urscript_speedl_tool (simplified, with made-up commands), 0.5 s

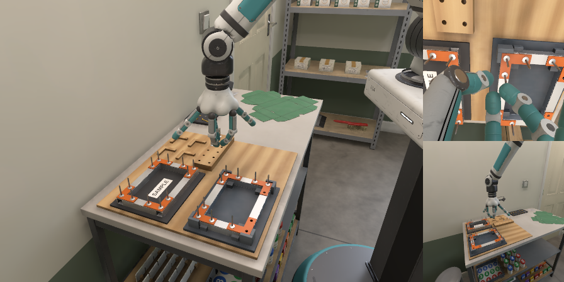R 8 416 733, 0 100 -1, 28 -1 -96, 12, tips 0 -14 146, 113 -36 129, 9 11 147, -9 11 147, -110 -35 132. Base. Camera 560, -1 50 87, 100 3 0

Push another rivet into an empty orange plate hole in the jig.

speedl(in_tool([0.039, -0.235, 0.006, 0.00, 0.00, 0.00]), a=5)
rq_move(234)
set_thumb([0.000, 0.000, 0.000])
set_index([0.000, 0.000, 0.000])
set_middle([0.000, 0.000, 0.000])
set_ring([0.000, 0.000, 0.000])
set_little([-0.003, -0.001, -0.005])
set_base([0.000, 0.000, 0.000])
